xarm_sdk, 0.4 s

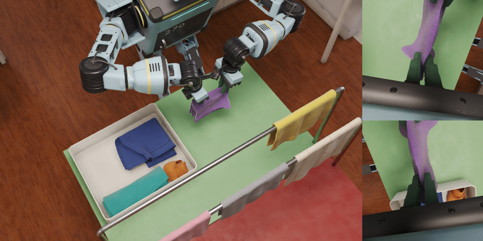R 442 -138 1041, -1 21 -98, 100 -1 -1, 8. L 446 -39 1039, 0 -23 -97, -100 0 0, 9. Base. Camera 1149 -575 2372, -44 22 -87, 51 86 -4
right.set_servo_cartesian([441.8, -138.4, 1040.9, -179.5, -12.2, 89.4])
right.set_gripper_position(60)
left.set_servo_cartesian([446.1, -39.1, 1038.6, -179.9, -13.1, -89.9])
left.set_gripper_position(67)
base.move(0.0, 0.0, 0.0)

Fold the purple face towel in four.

right.set_servo_cartesian([441.6, -139.1, 1040.8, -179.5, -12.1, 89.1])
right.set_gripper_position(41)
left.set_servo_cartesian([446.0, -39.2, 1038.7, -179.8, -13.0, -90.2])
left.set_gripper_position(38)
base.move(0.0, -13.4, 0.0)
